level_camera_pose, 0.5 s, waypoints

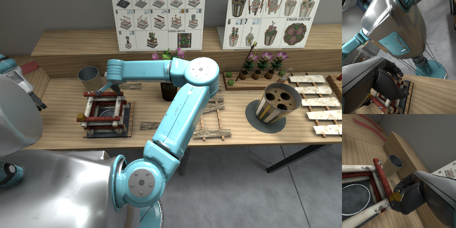R -246 623 497, 0 100 0, -53 0 85, 20, tips 16 27 123, 25 62 125, 5 62 124. L -510 553 380, -1 100 0, -75 0 66, 36, tips 15 -22 124, 24 -72 126, 6 -72 125. Base. Camera 787, 0 86 51, 100 1 0
R439656374500600500447500585020t500500500i500500500m500500500 L372638345499600500425500566036t500500500i500500500m500500500 B500500500

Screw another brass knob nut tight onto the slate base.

R439656374500600500481500598004t503534486i495475490m500481491 Lt500501501i500500499
